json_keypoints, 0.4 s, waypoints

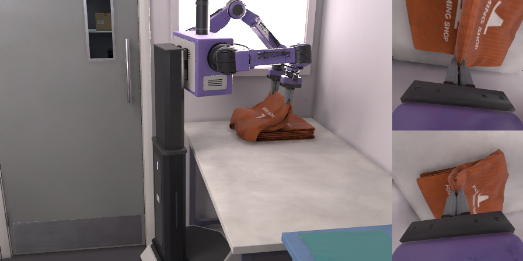R 492 -33 195, -9 2 -100, -98 18 9, 6. L 530 170 193, -8 2 -100, -98 18 9, 8. Base. Camera -668 -1877 744, 33 89 -31, 94 -34 1
{"right": {"points": [502.4, -35.0, 314.5, 504.7, -35.5, 193.8, 479.5, -30.9, 196.0]}, "left": {"points": [540.2, 167.8, 312.6, 516.4, 172.8, 194.2, 544.2, 167.6, 191.8]}, "base": [0.0, 0.0, 0.000]}

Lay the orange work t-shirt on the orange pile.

{"right": {"points": [576.5, -48.8, 233.0, 581.1, -49.9, 112.4, 556.8, -45.4, 114.0]}, "left": {"points": [614.1, 152.1, 231.2, 593.8, 156.6, 112.2, 621.0, 151.5, 110.6]}, "base": [0.2, 0.0, 0.000]}
